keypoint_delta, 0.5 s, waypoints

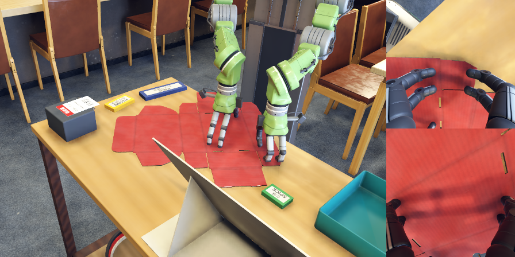R 125 672 993, 1 100 0, 35 0 94, 126, tips 18 -95 132, 18 96 133, -18 96 132, -18 -96 132. L 254 662 865, 0 100 0, 9 0 -100, 53, tips 18 35 134, 18 -34 134, -18 -34 134, -18 34 134. Base. Camera 672, 2 56 83, 100 -4 0

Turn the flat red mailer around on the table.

R500507503495499500502499498t500502501i500498502m500496502r500503502 L500501507501501487498501513t500507510i500493511m500493511r500507511 B500500500
